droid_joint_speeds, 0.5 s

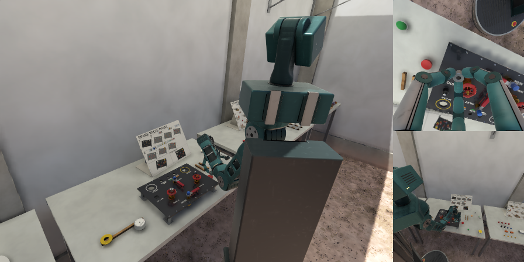R joints -27 21 93 -40 -100 -115, 492 130 150, 0 0 -100, -64 77 0, 15, tips 0 -15 152, 14 8 151, -14 8 152. Torso joints 796. Base. Camera -559 230 899, 91 0 -42, 2 -100 4

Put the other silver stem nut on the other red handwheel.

[-0.28, 0.20, -0.39, -0.02, 0.07, 0.22, 1.00, 0.000, 0.000, 0.000, 0.000, 0.000, 0.000, 0.000, 0.000, 0.000, 0.000, 0.000, 0.000, 0.000]
